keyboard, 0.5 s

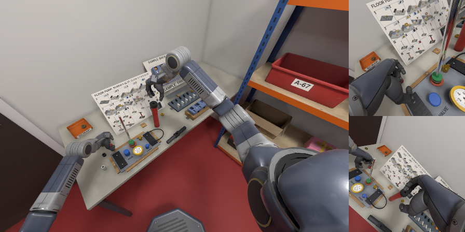R -87 400 492, 0 100 0, -82 0 58, 39, tips 15 20 125, 24 74 125, 6 73 125, -10 40 66, -21 39 60. L -350 663 387, 31 94 14, 42 0 -91, 23, tips 17 -20 107, 16 -74 108, 6 -43 72, -10 -41 63, -21 -40 56. Base. Camera 1499, 0 74 67, 100 0 0

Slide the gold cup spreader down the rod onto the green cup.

L> a111 f5 s12 q13 x1 middle 0 0 1 ring 0 1 2 little 0 0 2
